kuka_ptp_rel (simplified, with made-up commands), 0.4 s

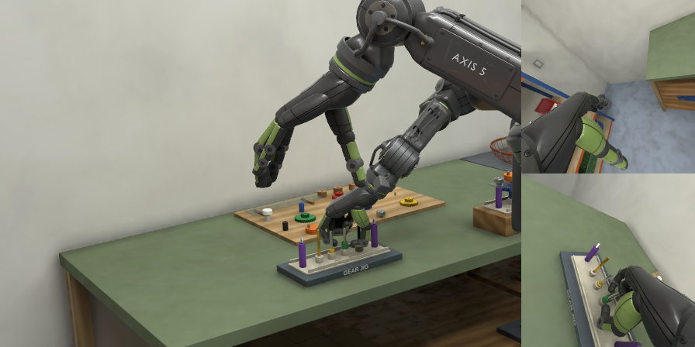R joints 78 51 -104 123 28 -67 87, 451 -160 885, 5 1 -100, 100 7 5, 14, tips 17 26 106, 18 66 108, 6 44 69, -10 41 61, -22 40 55. L joints 60 112 -28 110 108 -81 9, 312 475 1224, 0 0 -100, -100 0 0, 96, tips 15 12 123, 21 -106 124, 4 -106 125, -13 -107 122, -28 -104 102. Torso joints 449. Base. Camera 6 1472 1517, 34 -90 -26, -94 -34 -6

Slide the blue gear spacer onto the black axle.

R: PTP_REL {A1 0.23, A2 0.10, A3 0.13, A4 0.23, A5 0.32, A6 -0.18, A7 -0.13}
R: GRIP(13.3)
R: SET_thumb({thumb_x 0.0, thumb_y 2.1, thumb_z 0.4})
R: SET_middle({middle_x 0.0, middle_y -0.1, middle_z 1.6})
R: SET_ring({ring_x 0.0, ring_y 0.2, ring_z 2.3})
R: SET_little({little_x -0.1, little_y 0.0, little_z 1.3})
